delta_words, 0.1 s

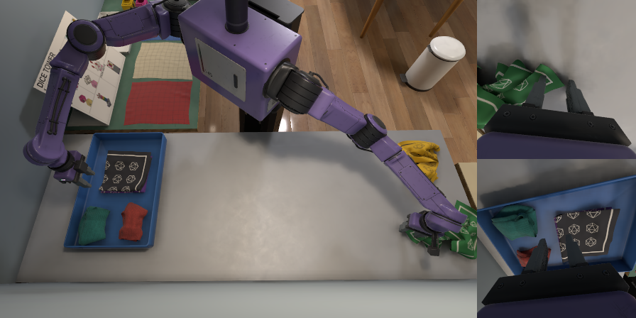R -541 829 307, 4 100 -5, 0 5 100, 37. L 619 963 148, 7 100 -3, -91 8 40, 41. Base. Camera 1757, -1 91 42, 100 1 0

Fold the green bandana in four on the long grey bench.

R right 0 L right 2 down 1 close 5 B500500500
